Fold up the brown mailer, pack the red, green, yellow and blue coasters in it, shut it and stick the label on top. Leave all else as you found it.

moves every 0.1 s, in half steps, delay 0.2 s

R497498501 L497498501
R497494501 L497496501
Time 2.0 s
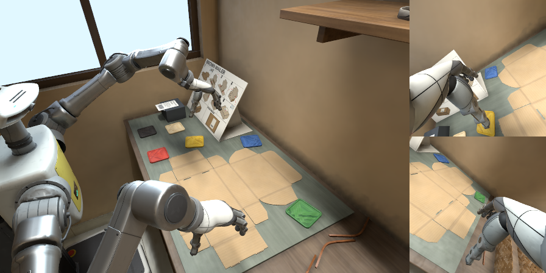C535 R500634332500600500587500549104t509490633i525612635m507613635r489613631e430629260 L494618458500600500413500450104t509510633i525388635m506387635r489387631e404582498

R497488501e500488500 L497488501e503492497
R496478500e500480500 L496478500e503482497
R496468500e500470500 L496468500e503472499
R496460500e500460500 L496462500e503466497
R497452501e502454501 L497452501e504460495
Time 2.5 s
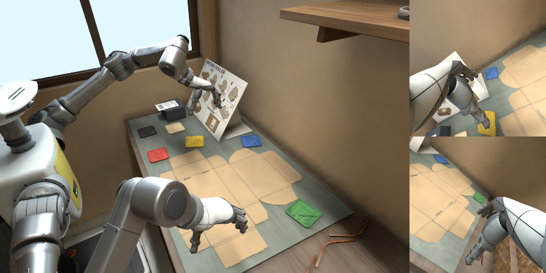C535 R500631332500600500587500549104t509490633i525612635m507613635r489613631e430627260 L494615458500600500413500450104t509510633i525388635m506387635r489387631e404580498

R497444501e504450501 L497444501e503456493
R498448499e504452501 L498450499e502458494
R498456499e500458500 L496458500e503462497
R497460501e500458500 L496460500e503462497
R497460501e500460500 L497458501e503462497
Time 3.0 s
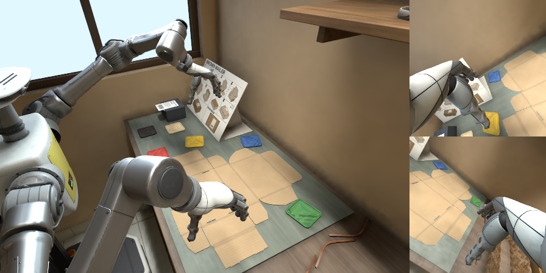C535 R500618331500600500587500549104t509490633i525612635m507613635r489613631e431615260 L494602458500600500413500450104t509510633i525388635m506387635r489387631e403569497

R496456500e500458500 L497456501e503462497
R496458500e500458500 L497458501e505462498
R497456501e500456500 L496458500e503460497
R497458501e502458501 L496458500e503462497
R497458501e500458500 L497458501e503464497
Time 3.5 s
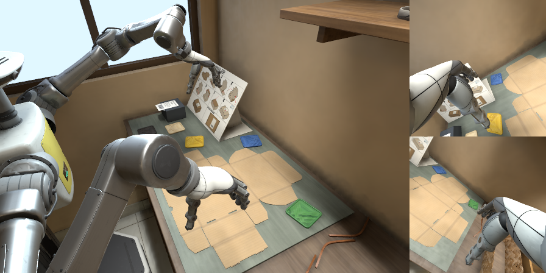C535 R500608332500600500587500549104t509490633i525612635m507613635r489613631e431605260 L495591458500600500413500450104t509510633i525388635m506387635r489387631e403558497

R497460501e500460500 L497460501e505464498
R497456501e500456500 L496458500e503460497
R496454500e500456500 L496454500e503460497
R496452500e500454500 L496454500e504460495
R496456500e500458500 L497458501e503462497
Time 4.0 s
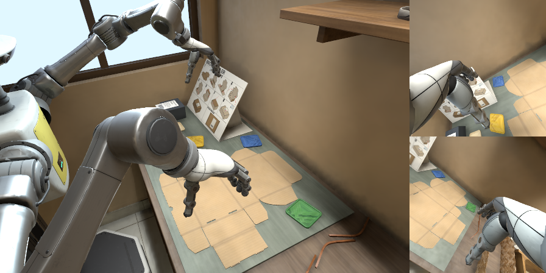C535 R500597332500600500587500549104t509490633i525612635m507613635r489613631e431594260 L494581458500600500413500450104t509510633i525388635m506387635r489387631e403547497

R497458501e500458500 L497460501e503462497
R497458501e500458500 L497458501e503462497
R497456501e500456500 L496456500e503462497
R496456500e500458500 L496456500e503462497
R496458500e500458500 L496458500e503462497
